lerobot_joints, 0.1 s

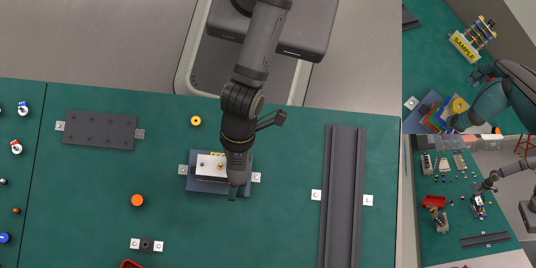R joints -61 12 -60 110 27 30 -25, 518 63 116, 0 0 -100, 99 16 0, 62, tips 12 0 104, 18 75 106, 3 75 105. Torso joints 429. Base. Camera 703 50 1344, -20 -6 -98, -27 96 -1
{"j1.pos": -60.9, "j2.pos": 11.5, "j3.pos": -60.4, "j4.pos": 109.5, "j5.pos": 27.2, "j6.pos": 29.6, "j7.pos": -24.5, "grip.pos": 77, "thumb_x.pos": 12.4, "thumb_y.pos": 0.4, "thumb_z.pos": 104.0, "index_x.pos": 17.6, "index_y.pos": 75.3, "index_z.pos": 105.6, "middle_x.pos": 3.2, "middle_y.pos": 75.0, "middle_z.pos": 105.2, "t1.pos": 429.4, "forward.pos": 0.0, "left.pos": 0.0, "turn_left.pos": 0.0}

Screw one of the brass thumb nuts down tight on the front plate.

{"j1.pos": -60.9, "j2.pos": 11.5, "j3.pos": -60.4, "j4.pos": 109.5, "j5.pos": 27.2, "j6.pos": 29.6, "j7.pos": -24.5, "grip.pos": 74, "thumb_x.pos": 12.4, "thumb_y.pos": 3.1, "thumb_z.pos": 104.1, "index_x.pos": 17.6, "index_y.pos": 75.8, "index_z.pos": 105.4, "middle_x.pos": 3.2, "middle_y.pos": 75.3, "middle_z.pos": 105.2, "t1.pos": 429.4, "forward.pos": 0.0, "left.pos": 0.0, "turn_left.pos": 0.0}
